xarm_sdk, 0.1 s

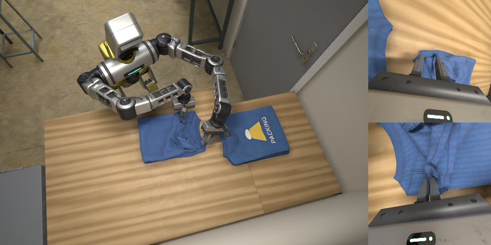R 407 105 42, 26 -19 -95, -37 -93 8, 6. L 607 109 87, 23 -51 -83, -40 -82 40, 29. Base. Camera 819 -211 1223, -29 23 -93, 57 82 3
right.set_servo_cartesian([406.9, 104.6, 42.1, 175.1, -18.1, -20.1])
right.set_gripper_position(44)
left.set_servo_cartesian([607.1, 109.3, 86.5, 154.4, -23.3, -15.3])
left.set_gripper_position(223)
base.move(0.0, 0.0, 0.0)

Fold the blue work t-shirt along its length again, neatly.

right.set_servo_cartesian([406.7, 106.8, 40.1, 175.1, -18.2, -20.1])
right.set_gripper_position(24)
left.set_servo_cartesian([607.1, 109.3, 86.4, 154.3, -23.4, -15.3])
